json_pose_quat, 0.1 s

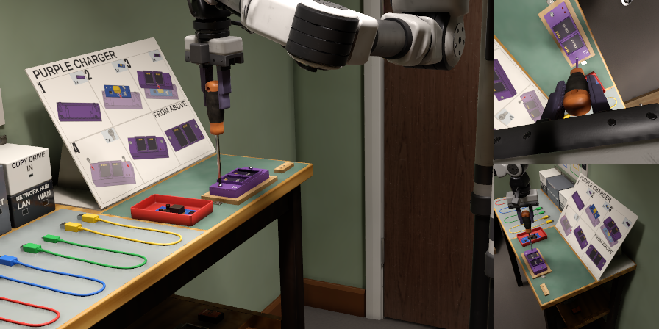R 628 41 193, 0 0 -100, -82 58 0, 32. Camera 292 1515 518, 18 -94 -29, -98 -18 -5
{"arm": {"position": [0.628, 0.041, 0.193], "rotation": [0.003, 0.460, -0.888, 0.001], "gripper": 0.032}}

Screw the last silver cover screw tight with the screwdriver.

{"arm": {"position": [0.627, 0.042, 0.190], "rotation": [0.001, 0.323, -0.946, 0.002], "gripper": 0.022}}
